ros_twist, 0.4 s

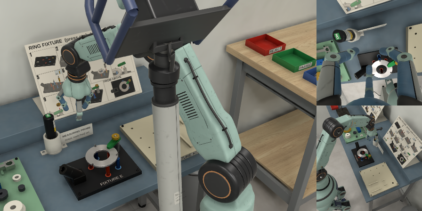R 540 194 177, 20 3 -98, -67 -72 -16, 56, tips 0 -36 147, 31 18 146, -31 18 146. Base. Camera -555 562 978, 69 -45 -57, -53 -85 2

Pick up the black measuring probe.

twist: {linear: {x: 0.139, y: 0.166, z: 0.006}, angular: {x: 0.07, y: -0.26, z: 0.48}}
gripper: {position: 0.056}
thumb: {thumb_x: 0.000, thumb_y: 0.000, thumb_z: 0.000}
index: {index_x: 0.000, index_y: 0.000, index_z: 0.000}
middle: {middle_x: 0.000, middle_y: 0.000, middle_z: 0.000}
cmd_vel: {linear: {x: 0.000, y: 0.000}, angular: {z: 0.000}}
